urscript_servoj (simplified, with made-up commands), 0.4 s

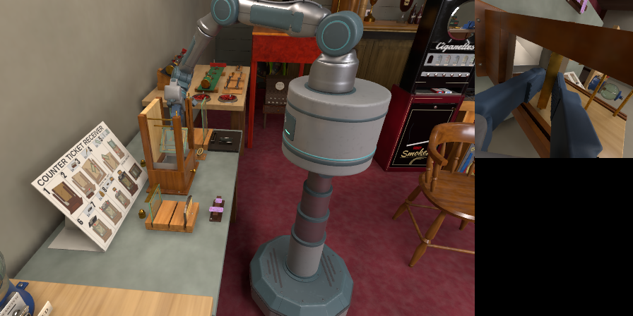R joints 32 77 67 46 67 -55, 610 -170 213, 9 72 -69, 9 68 73, 15. Torso joints 393. Base. Camera 414 949 743, -6 -85 -52, -100 5 2
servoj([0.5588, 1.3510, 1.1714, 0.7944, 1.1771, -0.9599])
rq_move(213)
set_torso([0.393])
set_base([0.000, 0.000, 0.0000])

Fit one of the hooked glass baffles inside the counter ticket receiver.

servoj([0.5596, 1.3579, 1.1626, 0.7949, 1.1815, -0.9565])
rq_move(181)
